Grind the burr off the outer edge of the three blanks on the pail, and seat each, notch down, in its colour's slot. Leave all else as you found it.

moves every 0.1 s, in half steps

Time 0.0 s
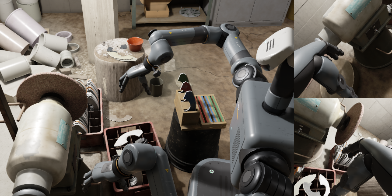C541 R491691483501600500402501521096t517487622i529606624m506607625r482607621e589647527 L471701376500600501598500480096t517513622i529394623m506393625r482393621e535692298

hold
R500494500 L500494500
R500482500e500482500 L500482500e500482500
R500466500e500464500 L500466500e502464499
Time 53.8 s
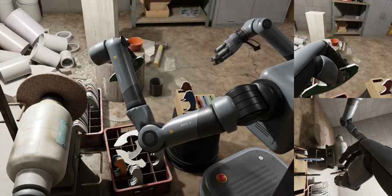C541 R581672517432573507460471413031t516523624i526570624m506570625r487540567e692678501 L491662499567571521523507403000t517462623i524448624m506446624r488454619e509670399

R472476487513472520500 L522476495503496465500
R470478485513472523500 L526478497503496465500
R467482488511472524500 L527480499501498463500
R464486487513474526500 L530482499500500462500
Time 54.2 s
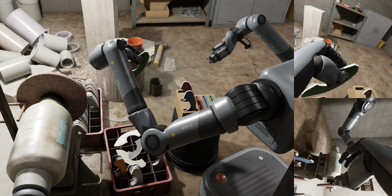C541 R573667514420560498484475405031t516523624i526570624m506570625r487540567e683679503 L497656499583550523526502403000t517462623i524448624m506446624r488454619e511673399

R460490485512478528500 L534486501499500463500
R456494484512480528500 L538488503497500464500
R452498484512482531500 L540488502497502464500
R449502484510484533500 L542490502500502464500
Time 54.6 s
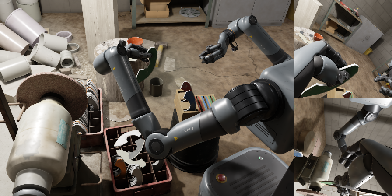C541 R565665511411544491501481402031t516523624i526570624m506570625r487540567e674682503 L504653499593530522525494403000t517462623i524448624m506446624r488454619e515678400

R448504483509484534500 L542492502499502463500
R446504484509484534500 L541492503497502464500
R448504485510484533500 L535492503498502468500
R450504486510484533500 L530492502499502476500
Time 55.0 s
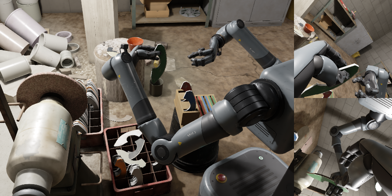C541 R552665507404519481518492402031t516523624i526570624m506570625r487540567e663685500 L514650500598503520520486403000t517462623i524448624m506446624r488454619e520684399

R456504486510486528500 L516496500500502487500
R463504489507490522500
R479502493503494513500 L500500500502500499500
R493500498501498504500
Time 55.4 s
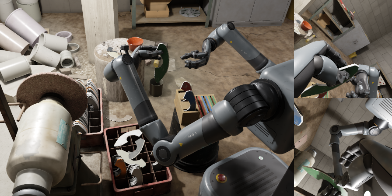C541 R545666505404507475525499403031t516523624i526570624m506570625r487540567e655685499 L515650500598499520519485403000t517462623i524448624m506446624r488454619e521685399

hold
hold
hold
hold
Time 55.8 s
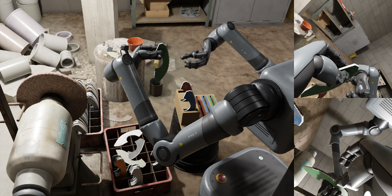C541 R545666505403507475525499403031t516523624i526570624m506570625r487540567e655685499 L515650500598499520519485403000t517462623i524448624m506446624r488454619e522685399

hold
hold
hold
hold
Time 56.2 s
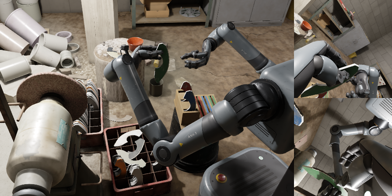C541 R545666505403507475525499403031t516523624i526570624m506570625r487540567e655685499 L515650500598499520519485403000t517462623i524448624m506446624r488454619e522685399

hold
R482502494
R463506486497500500500
R448510480495500497500
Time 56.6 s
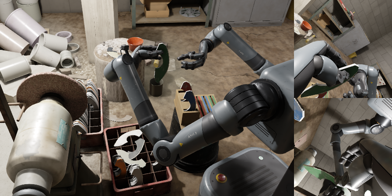C541 R540667504404507475525497403031t516523624i526570624m506570625r487540567e653684498 L515650500598499520519485403000t517462623i524448624m506446624r488454619e522685399

R441512477495500497500e467484506
R443510479496500498500e474476515
R451510483496502498500e479474519
R460506488e484476518
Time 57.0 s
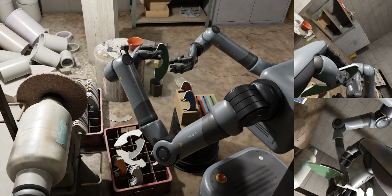C541 R528669499404508475525493403031t516523624i526570624m506570625r487540567e646680501 L515650500598499520519485403000t517462623i524448624m506446624r488454619e522685399

R471504492e483482511
R483502495 Lt506469485
R495500497
hold
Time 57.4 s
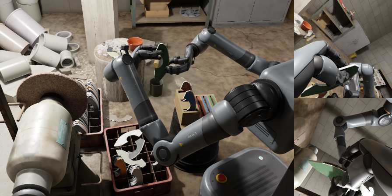C541 R525669499404508475525493403031t516523624i526570624m506570625r487540567e644677502 L515650500598499520519486403000t517462623i524448624m506446624r488454619e522685399

hold
hold
Rt500504500i500497500m500497500
Rt500506500i500496500m500495500
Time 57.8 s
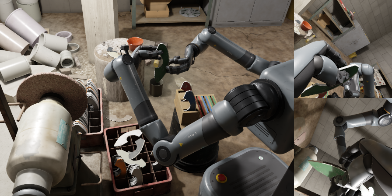C541 R525669499404508475525493403027t516525624i526569624m506569625r487540567e644678502 L515650500598499520519485403000t517462623i524448624m506446624r488454619e522685399

Ri500496500m500495500
Rt500504500i500496500m500495500
Rt500504500i500496500m500495500
Rt500504500i500496500m500495500
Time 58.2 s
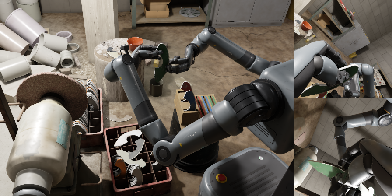C541 R525669499404508475525493403016t516531624i525564624m506562625r487540567e644678502 L515650500598499520519485403000t517462623i524448624m506446624r488454619e522685399

Rt500504500i500496500m500495500
Rt500504500i500496500m500495500
Rt500504500i500495500m500495500
Rt500505500i500495500m500495500
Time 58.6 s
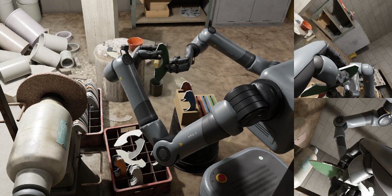C541 R525669499404508475525493403005t517535624i525558625m506556625r487540567e644678502 L515650500598499520519485403000t517462623i524447624m506446624r488454619e522685399

Rt500505500i500495500m500495500
Rt501500500i500495500m500496500
Rt500502499m500498499
Rt502517494i500494497m500493496r500500498
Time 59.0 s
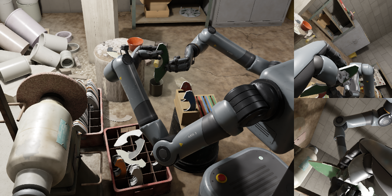C541 R525669499404508475525493403002t517535624i524554625m506553625r487540567e644678502 L515650500598499520519485403000t517462623i524448624m506446624r488454619e521685399

Rt504531486i499489494m500487492r500500497
Rt506538481i499484492m500483490r500500497
Rt505536481r500500497
Rt505535482m500483489r500500497
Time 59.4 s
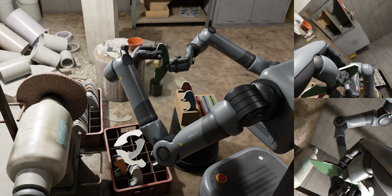C541 R525669499404508475525493403000t516539623i524555624m506553625r487540563e644678502 L515650500598499520519485403000t517462623i524447624m506446624r488454619e522685399

Ri499483492r500500497
Rt506534482r500500497
hold
Rr500501497
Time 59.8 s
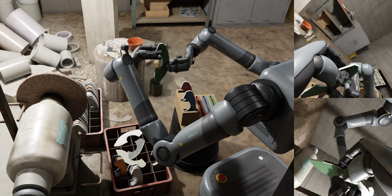C541 R525669499404508475525493403000t516539623i524555624m506554625r487540559e644678502 L515650500598499520519485403000t517462623i524447624m506446624r488454619e522685399

Lt505473488i498518491m500510494
Lt502488496i499508497m500505498
Rr500501499 Lt500501500i500499500m500499500
Li500499500r500499500
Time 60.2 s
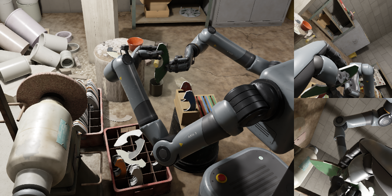C541 R525669499404508475525493403000t516539623i524555624m506554625r487542557e644678502 L515650500598499520519485403001t517463623i524446625m506445624r488454619e522685399

Lt500501500i500499500m500498500r500497500
Lt500501500i500498500m500498500r500496500
Lt500504500i500495500m500496500r499494501
Lt501510500i501488500m500490500r499486501
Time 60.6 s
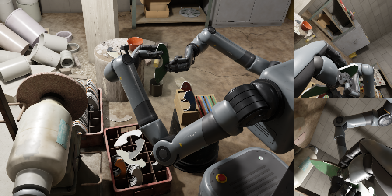C541 R525669499404508475525493403000t516539623i524555624m506553625r487542557e644678502 L515650500598499520519485403006t516466623i524443625m506442624r487450619e522685399

Li501489500m500490500r499488501
Lt500506500r499490501
Lr499491501
hold
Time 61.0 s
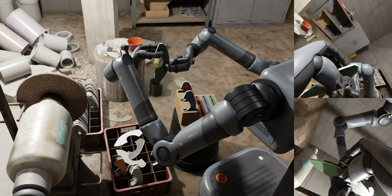C541 R525669499404508475525493403000t516539623i524555624m506553625r487542557e644678502 L515650500598499520519485403025t517474623i525432625m506432624r486434620e522685399

hold
hold
hold
hold
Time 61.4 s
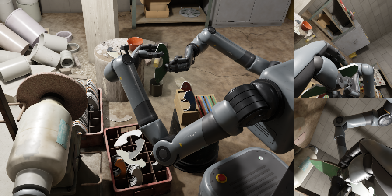C541 R525669499404508475525493403000t516539623i524555624m506553625r487542557e644678502 L515650500598499520519485403026t517475623i525432625m506432624r486432621e522685399

hold
hold
L497500500
L482500496
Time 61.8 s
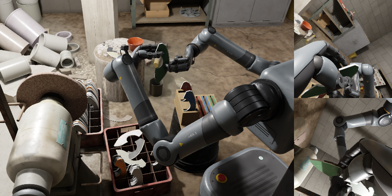C541 R525669499404508475525493403000t516539623i524555624m506553625r487542557e644678502 L514650499598499520519485403026t517475623i525432625m506432624r486432621e521685399

L463498491
L447498488500500503500
L444494488501502507500
L461488493501506517500
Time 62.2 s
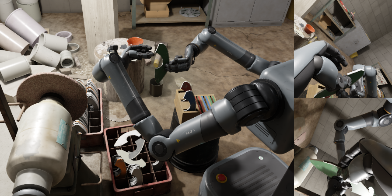C541 R525669499404508475525493403000t516539623i524555624m506553625r487542557e644678502 L504649497598503519519486403026t517475623i525432625m506432624r485432621e518681401

L486480498501508527500
L501474502500510533500
L504474502500512533500
L501478502501510530500
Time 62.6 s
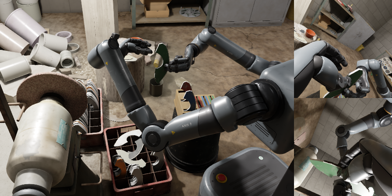C541 R525669499404508475525493403000t516539623i524555624m506553625r487542557e644678502 L503645497596525511514491401026t517475623i525432625m506432624r485432621e512674404

L503482500500508526500
L503490500501504517500
hold
hold
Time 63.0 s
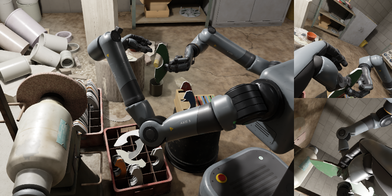C541 R525669499404508475525493403000t516539623i524555624m506553625r487542557e644678502 L503644497593535509512493401026t517475623i525432625m506432624r486432621e510670406

hold
hold
Ri499482491r500501500
hold
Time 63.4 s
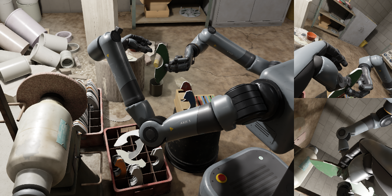C541 R525669499404508475525493403000t516539623i524555624m506553625r486543557e644678502 L503644497593535509512493401026t517475623i525432625m506432624r485432621e510670406

hold
hold
hold
hold
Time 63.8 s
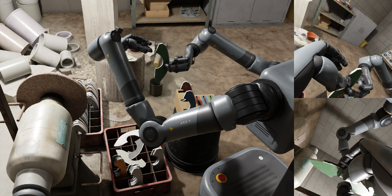C541 R525669499404508475525493403000t516539623i524555624m506553625r486543557e644678502 L503644497593535509512493401026t517475623i525432625m506432624r486432621e510670406

hold
hold
hold
hold
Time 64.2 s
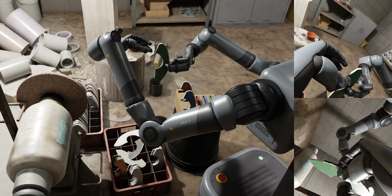C541 R525669499404508475525493403000t516539623i524555624m506553625r486543557e644678502 L503644497593535509512493401026t517475623i525432625m506432624r486432621e510670406

hold
hold
hold
hold
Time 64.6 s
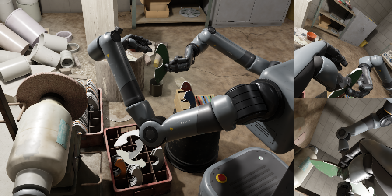C541 R525669499404508475525493403000t516539623i524555624m506553625r486543557e644678502 L503644497593535509512493401026t517475623i525432625m506432624r486432621e510670406

hold
hold
hold
hold
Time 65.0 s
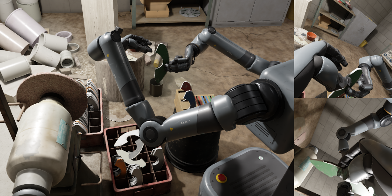C541 R525669499404508475525493403000t516539623i524555624m506553625r486543557e644678502 L503644497593535509512493401026t517475623i525432625m506432624r486432621e510670406

hold
hold
hold
L511506504500498490500
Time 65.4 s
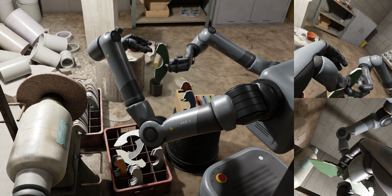C541 R525669499404508475525493403000t516539623i524555624m506553625r486543557e644678502 L503644497594534509512493401026t517475623i525432625m506432624r486432621e510670406

L522516505499496483500
L532522508498496478500
L537522509499496480500
L539516507500498487500
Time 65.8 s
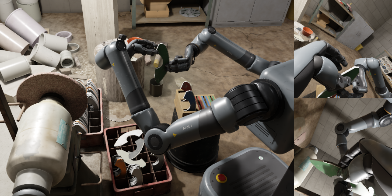C541 R525669499404508475525493403000t516539623i524555624m506553625r486543557e644678502 L511648499597520511514490401026t517475623i525432625m506432624r486432621e514677404

L535510506501498494500
L521504504
hold
L502500499
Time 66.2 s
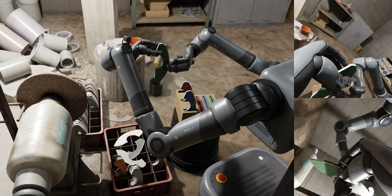C541 R525669499404508475525493403000t516539623i524555624m506553625r486543557e644678502 L514649500597519512514490402026t517475623i525432625m506432624r486432621e516680402

hold
hold
hold
hold
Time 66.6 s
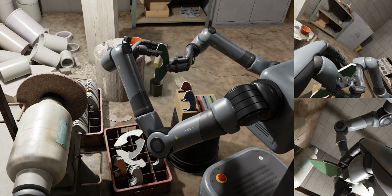C541 R525669499404508475525493403000t516539623i524555624m506553625r486543557e644678502 L514649500597519512514490402026t517475623i525432625m506432624r486432621e516680402

hold
hold
Lt500495500i500505500m500504500r500504500
L502500499
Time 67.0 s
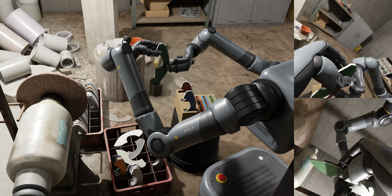C541 R525669499404508475525493403000t516539623i524555624m506553625r486543557e644678502 L514649500597519512514490402021t517472623i525435625m506434624r486434621e516680402

Lt500495500i499506500m500505500r500504500
Lt500496500i499506500m500505500r500504500
L500500500t500496500i499506500m500505500r500504500
Lt500496500i499506500m500505500r500504500
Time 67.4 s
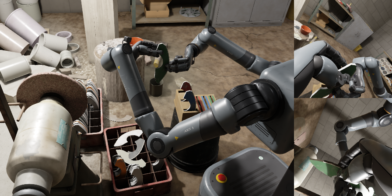C541 R525669499404508475525493403000t516539623i524555624m506553625r486543557e644678502 L515649499597519512514490402009t517467623i524442625m506440624r486439621e516680402

Lt500496500i499506500m500505500r500504500
Lt500496500i499506499m500505500r500504500
Lt500496500m500505500r500504500
Lt500499500i500503499m500500499r501506500
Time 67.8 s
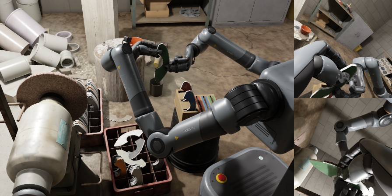C541 R525669499404508475525493403000t516539623i524555624m506554625r486543557e644678502 L515649499597519512514490402002t517465624i524446625m506446625r487444621e516680402

Lt502486495i499509497m500503498r501509500
Lt504473487i499517492m500506496
Lt505465481i498522489m500510495
Lt505467483r500501500
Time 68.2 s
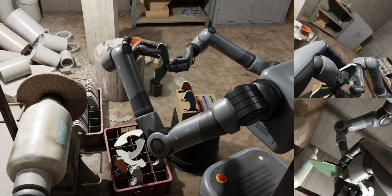C541 R525669499404508475525493403000t516539623i524555624m506554625r486543557e644678502 L515649499597519512514490402000t517461623i524447625m506445624r487452621e516680402

Li498523489m500510495
hold
Rt503518493i499491496m500490495
Rt500499500i500499500m500499500
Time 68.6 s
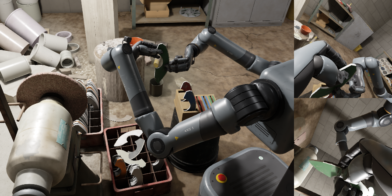C541 R525669499403508475524493403000t516539623i524555624m506554625r486543557e644678502 L515649499597519512514490402000t516461623i524447625m506445624r487452621e516680402

Ri500501500m500501500
Rt500499500i500501500m500501500
Rt500499499i500502499m500502499
Rt500498499i500503499m500502499
